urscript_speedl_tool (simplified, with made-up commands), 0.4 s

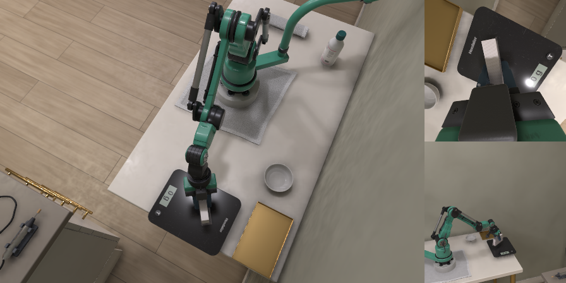R -28 784 153, 5 91 -40, -99 -1 -13, 21. Camera 864, 0 92 38, 100 0 0

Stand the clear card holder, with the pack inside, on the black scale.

speedl(in_tool([0.016, 0.014, 0.040, -0.12, 0.01, 0.26]), a=5)
rq_move(195)
